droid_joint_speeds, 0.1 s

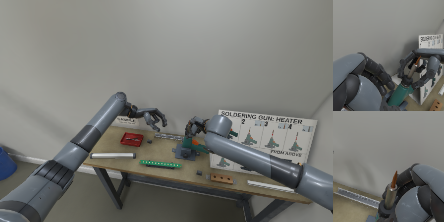R joints 52 43 -68 96 34 -44 87, 645 -1 166, 0 46 -89, 100 -1 -1, 32, tips 17 23 123, 26 71 125, 6 71 124, -13 41 64. L joints 35 34 -15 73 97 -73 -1, 626 133 205, -40 -72 -57, -87 49 -1, 28, tips 17 -25 124, 25 -69 125, 6 -69 125, -13 -40 66. Torso joints 703. Base. Camera 134 15 709, 76 14 -63, 18 -98 0

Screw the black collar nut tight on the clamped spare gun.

[0.35, 0.13, -0.23, -0.20, 1.23, 0.51, -1.32, 0.71, -0.002, 0.020, 0.000, 0.001, -0.031, 0.000, 0.000, -0.023, 0.001, 0.001, 0.002, 0.015, 0.00, 0.00, 0.00, 0.00, 0.00, 0.00, 0.00, 0.71, 0.000, 0.000, 0.000, 0.000, 0.000, 0.000, 0.000, 0.000, 0.000, 0.000, 0.000, 0.000, 0.000, 0.000, 0.000, 0.00]
